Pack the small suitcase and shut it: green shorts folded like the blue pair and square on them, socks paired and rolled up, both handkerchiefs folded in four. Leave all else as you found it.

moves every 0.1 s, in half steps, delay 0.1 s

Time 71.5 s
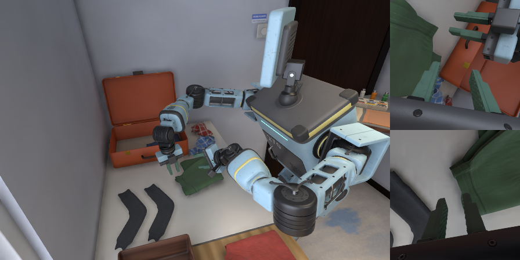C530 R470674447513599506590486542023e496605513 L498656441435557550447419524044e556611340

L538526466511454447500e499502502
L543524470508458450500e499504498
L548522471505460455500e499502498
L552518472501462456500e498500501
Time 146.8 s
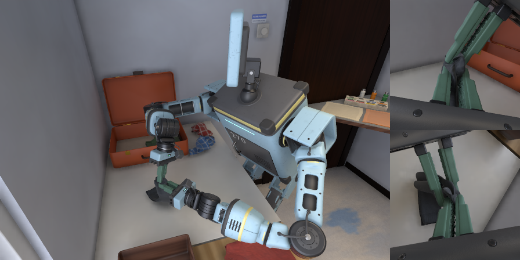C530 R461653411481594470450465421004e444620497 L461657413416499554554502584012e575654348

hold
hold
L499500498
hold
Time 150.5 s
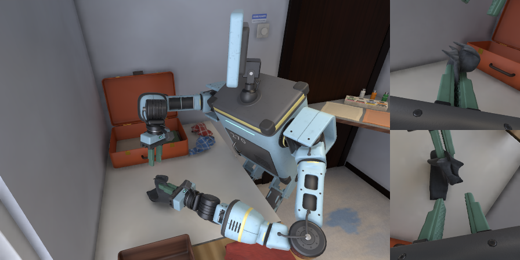C530 R456636418489598483448479417030e444608498 L460658412416500554554502584005e575654348

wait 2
L500500500472500517500
L500500500444500536500
L500500500433500541500
L500502500433500541500
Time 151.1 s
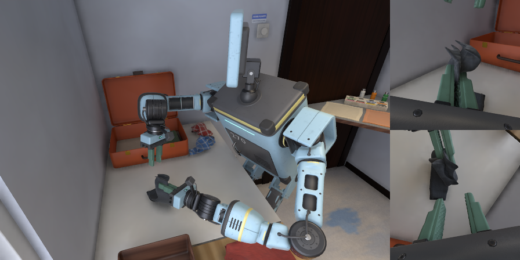C530 R456636418489598483448479417030e444608498 L460658412416500554549540577005e575654348

L500500500433500541500e493476492
L501500502435500541500e483442478
L500496500430500544500e480436477
R501500502 L499500498431500542500e488464487
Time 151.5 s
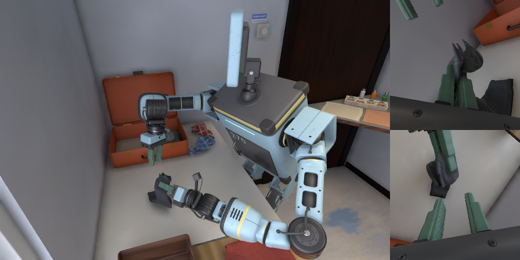C530 R456636418489598483448479417030e444607498 L460657413416500554529584546005e572646345

L500502500433500541500e496482493
L500500500431500542500e495488497
L500498500433500541500
L500500500433500541500e495488497
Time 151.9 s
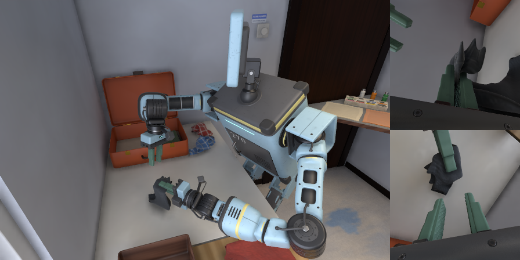C530 R456636418489598483448479417030e444607498 L460658413416500554499600499005e571643344

L500500500433500541500
L500500500433500541500e495486497
L500502500433500541500e493484498
L500500500431498542500
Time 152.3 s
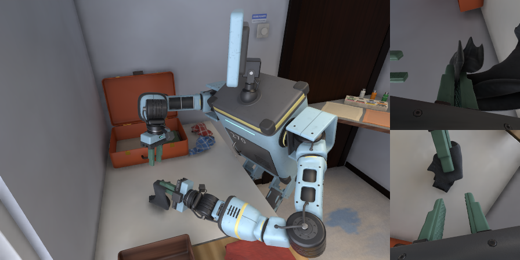C530 R456636418489598483448479417030e444607498 L460658412416500554469582452005e570640343

L500500500433498541500e495488497
L500500500433500541500
L500498500431500542500
L500500500431500542500
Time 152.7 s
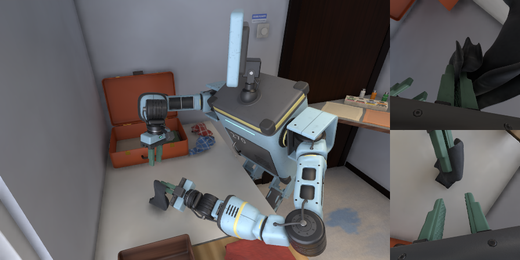C530 R456636418489598483448479417030e444607498 L460658413415500553450537421005e569637343

L500500500433500541500
L498500501431500542500
L500500500431500542500
L500500500433500541500
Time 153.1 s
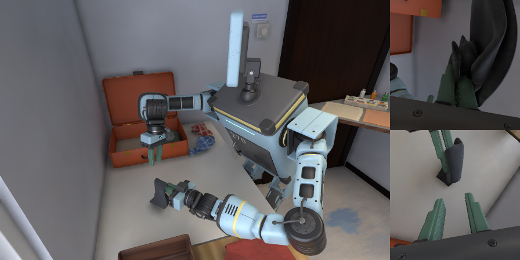C530 R456636418489598483448479417030e444607498 L460658413415500553448479417005e568635343

L499500498433500541500
L500500500433500541500
L500500500433500541500e493484498
L500500500431500542500
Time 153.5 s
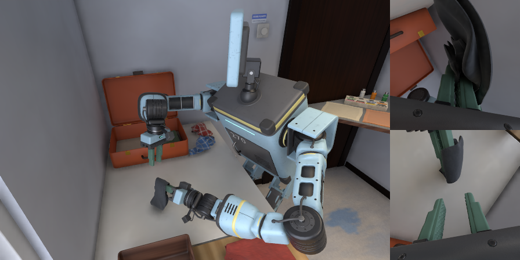C530 R456636418489598483448479417030e444608498 L460658412416500553463428441005e567633342

L500500500431500542500
L501500502431500542500
L500500500433500541500e492482500
L500498500439500540500
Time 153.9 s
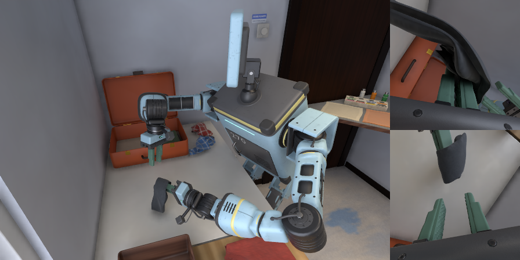C530 R456636418489598483448479417030e444607498 L460658413416500554490402485005e566630342

L500500500459500525500
hold
hold
hold
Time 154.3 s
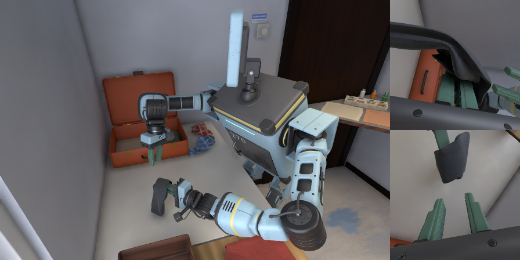C530 R456636418489598483448479417030e444607498 L460658413416500554501400502005e566629342

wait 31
L499498502497500503500
L500498508488502510500e501510502
L503496516476506518500e505524503
L505494522462508526500e509536503
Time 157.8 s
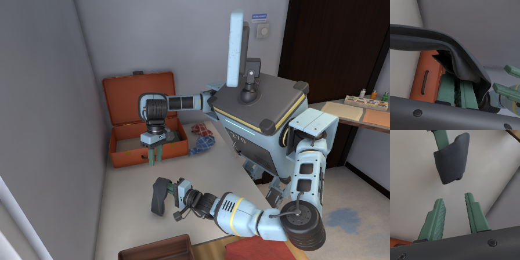C530 R456636418489598483448479417030e444607498 L460657414416499555506400508005e566631343

L505494522452506535500e512544507
L505494517446504542500e516552510
L502496508438502544500e520556511
L501500496436498545500e522554512
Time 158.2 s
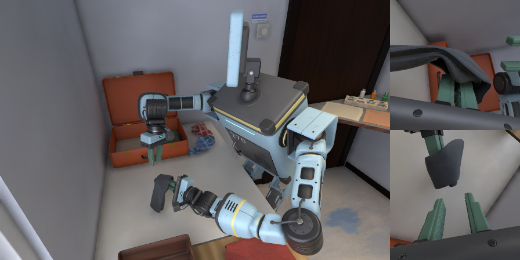C530 R456636418489598483448479417030e444608498 L461656418419498559532415542005e569642344

L498502486439494541500
L496506480446492535500
L495508478454492529500
L496506480466492519500
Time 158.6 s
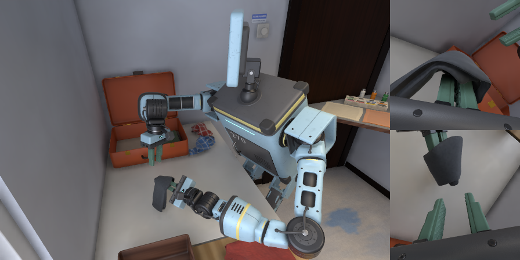C530 R456636418489598483448479417030e444607498 L461657415417499556550453573005e573651347

L498504488480494510500
hold
L500500500498500501500
hold
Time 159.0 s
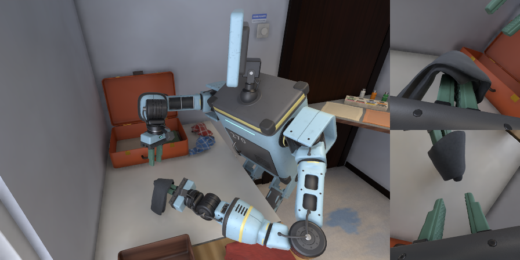C530 R456636418489598483448479417030e444607498 L460657412415500553550466580005e575654348

hold
hold
hold
hold
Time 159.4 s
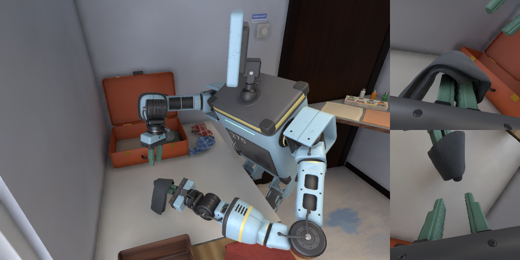C530 R456636418489598483448479417030e444607498 L460658413415500553550466580005e575654348

hold
hold
hold
hold
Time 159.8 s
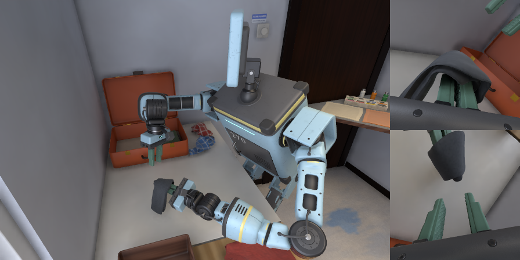C530 R456636418489598483448479417030e444607498 L460658413415500553550466580005e575654348

hold
hold
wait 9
L500500500479500513500
L500500500459500525500
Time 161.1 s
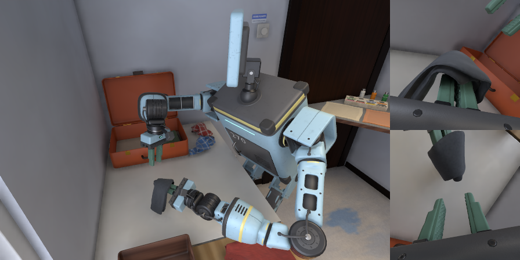C530 R456636418489598483448479417030e444607498 L460658413415500553551472581005e575654348

L500500500452500529500
L500498500452500529500
L500498500452500529500
L500500500452500529500
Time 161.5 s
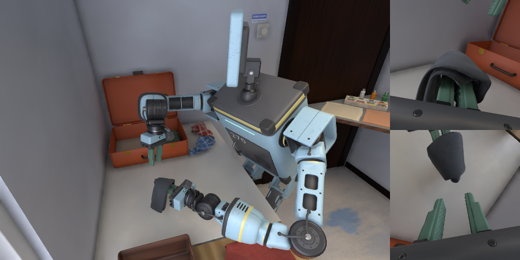C530 R456636418489598483448479417030e444607498 L460657413415500553553513584005e575654348

L500500500452500529500
L499500498452500529500
L499500498452500529500
L500500500456500528500
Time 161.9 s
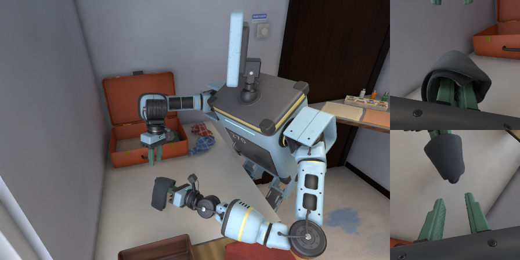C530 R456636418489598483448479417030e444607498 L460657412415500553545553572005e575653347

L500500500472500517500
hold
hold
hold
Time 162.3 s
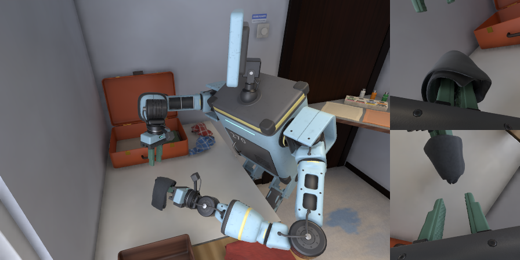C530 R456636418489598483448479417030e444607498 L460657412415500553541564565005e575653347

hold
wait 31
L500500500479500515500
L500500500460500527500
L500500500451500530500
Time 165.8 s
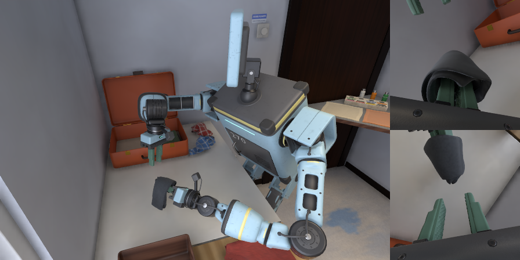C530 R456636418489598483448479417030e444607498 L460657412415500553534576555005e575654348

L500498500451500530500
L500498500452500529500
L500500500452500529500
L500500500451500530500
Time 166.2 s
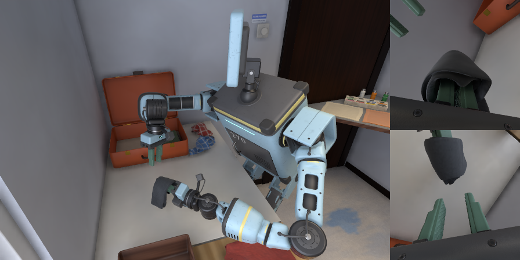C530 R456636418489598483448479417030e444607498 L460657412415500553514596523005e575653348

L500500500451500530500
L500500500452500529500
L500500500452500529500
L500500500452500529500
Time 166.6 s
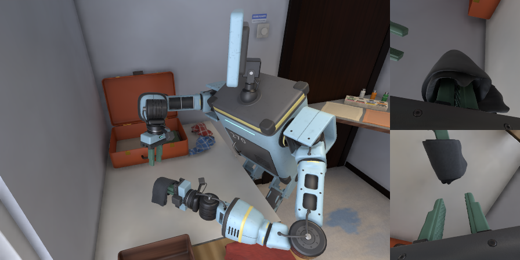C530 R456636418489598483448479417030e444607498 L460657412415500553492599488005e575653347

L500500500452500529500
L500500500451500532500
L500500500454500529500
L500500500472500517500
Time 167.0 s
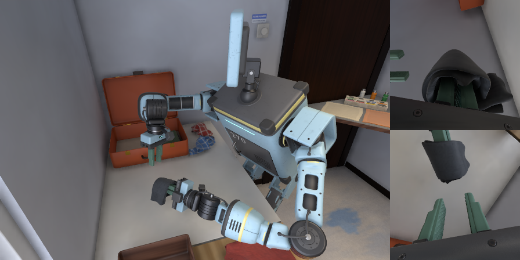C530 R456636418489598483448479417030e444607498 L460658412416500554472585455005e575654348

hold
L500500500498500501500
hold
hold
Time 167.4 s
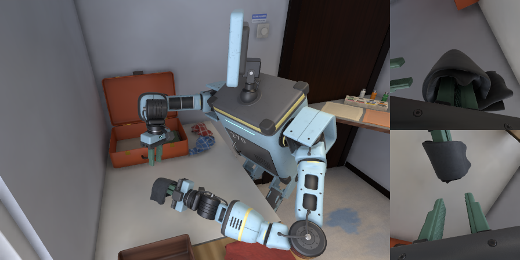C530 R456636418489598483448479417030e444607498 L460657412416500554469582451005e575654348

hold
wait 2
L500500500476500516500
L500500500452500529500e497490497
L500500500445498533500e489468485
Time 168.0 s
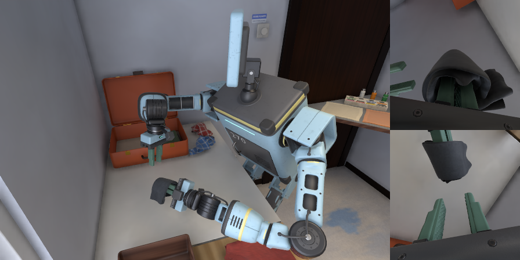C530 R456636418489598483448479417030e444608498 L460658412416500554461569439005e575653348

L501498502447500533500e496488495
L500500500445500533500
L500502500445500533500
L500500500445500533500
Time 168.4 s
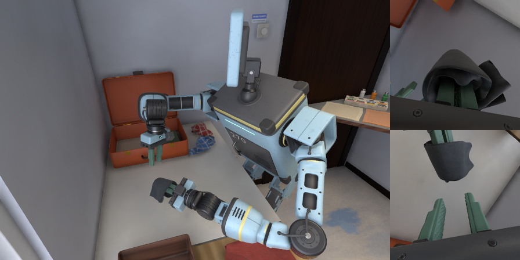C530 R456636418489598483448479417030e444607498 L460658413416500554449528419005e575652347

L500500500444500536500
L500500500444500536500
L500498500443500534500
L500498500443498534500
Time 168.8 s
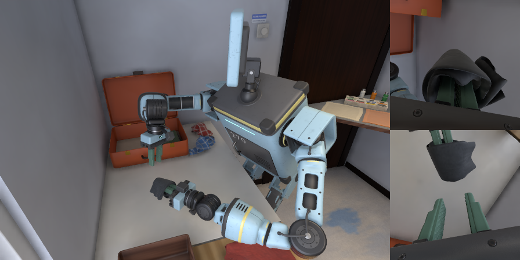C530 R456636418489598483448479417030e444607498 L460657412416500554447480417005e575653347

L500500500445498533500
L501502502465500521500
hold
hold
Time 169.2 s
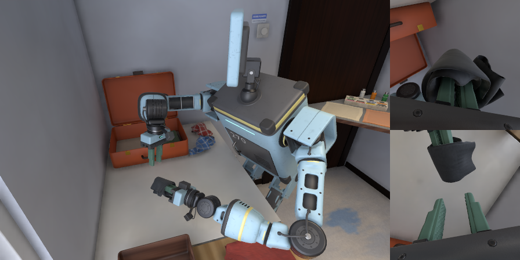C530 R456636418489598483448479417030e444607498 L460657413415500553453452426005e575653348

hold
L500500500499500502500
hold
hold
hold
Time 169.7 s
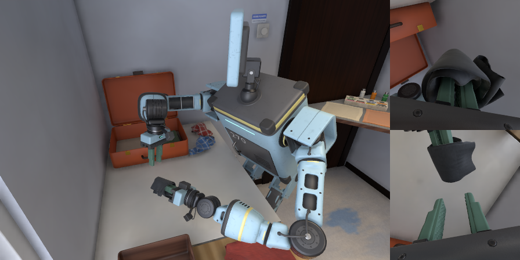C530 R456636418489598483448479417030e444607498 L460657413415500553454451426005e575654348

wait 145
R499502498500500500532
R502508493502500499500
R502516487505500496500
R502524480508500493500
R502530480512500492500
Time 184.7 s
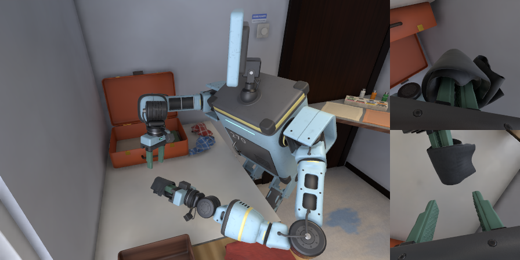C530 R457639416491598485447482417062e445609495 L460657413415500553454451426005e575654348

R505534482512500492500e510498470
R504536484512500492500e508490479
R501536491511500495500e507498481
R502538493509500495500
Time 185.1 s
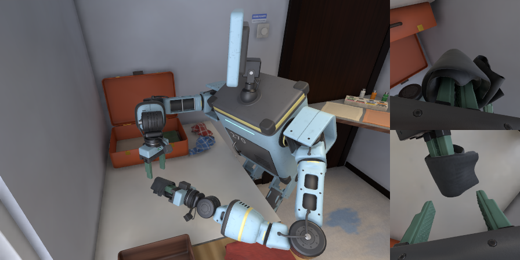C530 R457646412497600494447493416062e447608489 L460657413415500553454451426005e575654348

R501540496507500496500
R501542498507500496500
R500540500
R500540500
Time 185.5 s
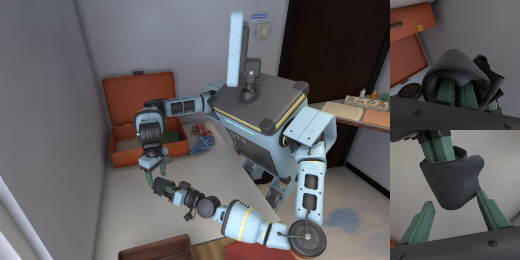C530 R458655412500600500447500415062e448613487 L460657413415500553454451426005e575654348

R500532500
R500522500
R500510500
R500504500
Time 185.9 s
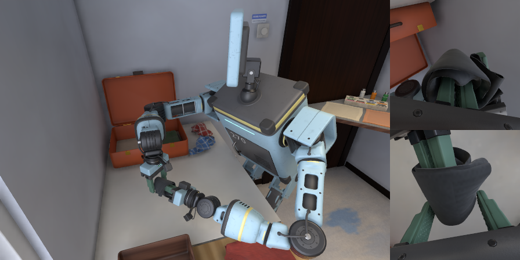C530 R458661412500600500447500415062e447616488 L460657413415500553454451426005e575654348

hold
hold
hold
R504500507500500500497
R507500510
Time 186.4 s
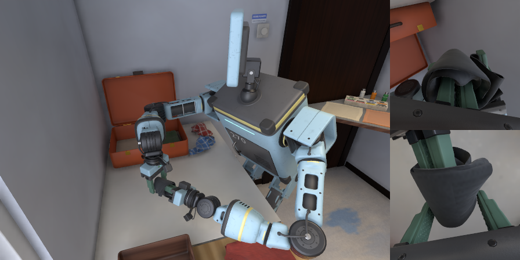C530 R458661412500600500447500415059e447616488 L460657413415500553454451426005e575654348

R505500509500500500497
R501500504500500500497
R500500500500500500497
R500500500500500500497
